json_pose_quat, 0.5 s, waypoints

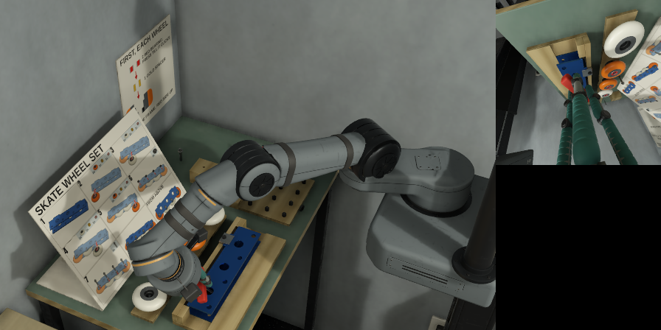R 479 308 107, -1 -51 -86, 86 43 -26, 30. Base. Camera -27 1135 1304, 32 -68 -66, -90 -43 1
{"arm": {"position": [0.479, 0.308, 0.107], "rotation": [0.128, 0.481, 0.836, -0.232], "gripper": 0.030}, "base": [0.000, 0.000, 0.000]}

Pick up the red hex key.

{"arm": {"position": [0.480, 0.309, 0.105], "rotation": [0.138, 0.478, 0.832, -0.246], "gripper": 0.000}}
